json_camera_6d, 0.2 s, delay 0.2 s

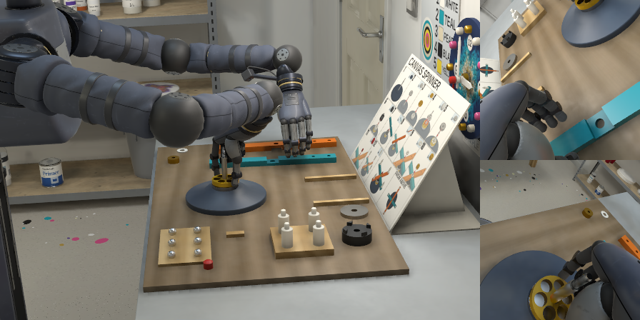R -33 35 1760, -7 96 28, -56 -27 79, 39, tips 15 9 124, 14 80 125, 7 45 63, -11 43 56, -22 42 51. L 121 -29 1954, 9 93 36, -2 -36 93, 40, tips 15 -19 124, 21 -74 126, 4 -74 125, -12 -75 122, -27 -77 109. Base. Camera 1569, -4 -93 -35
{"right": {"position": [-0.033, 0.035, 1.760], "rotation": [-0.826, 0.101, -0.554, -0.559, -0.267, 0.785], "gripper": 0.039, "thumb": [0.015, 0.009, 0.124], "index": [0.014, 0.080, 0.125], "middle": [0.007, 0.045, 0.063], "ring": [-0.011, 0.043, 0.056], "little": [-0.022, 0.042, 0.051]}, "left": {"position": [0.121, -0.029, 1.954], "rotation": [-0.996, 0.085, 0.016, -0.016, -0.357, 0.934], "gripper": 0.040, "thumb": [0.015, -0.019, 0.124], "index": [0.021, -0.074, 0.126], "middle": [0.004, -0.074, 0.125], "ring": [-0.012, -0.075, 0.122], "little": [-0.027, -0.077, 0.109]}, "base": [0.000, 0.000, 0.000]}

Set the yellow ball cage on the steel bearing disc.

{"right": {"position": [-0.033, 0.035, 1.760], "rotation": [-0.827, 0.102, -0.553, -0.559, -0.266, 0.786], "gripper": 0.047, "thumb": [0.015, 0.004, 0.124], "index": [0.015, 0.088, 0.125], "middle": [0.007, 0.044, 0.068], "ring": [-0.011, 0.043, 0.059], "little": [-0.022, 0.040, 0.055]}, "left": {"position": [0.121, -0.029, 1.954], "rotation": [-0.996, 0.085, 0.016, -0.016, -0.357, 0.934], "gripper": 0.040, "thumb": [0.015, -0.019, 0.124], "index": [0.021, -0.075, 0.126], "middle": [0.004, -0.075, 0.125], "ring": [-0.012, -0.075, 0.122], "little": [-0.027, -0.077, 0.109]}, "base": [0.000, 0.000, 0.000]}
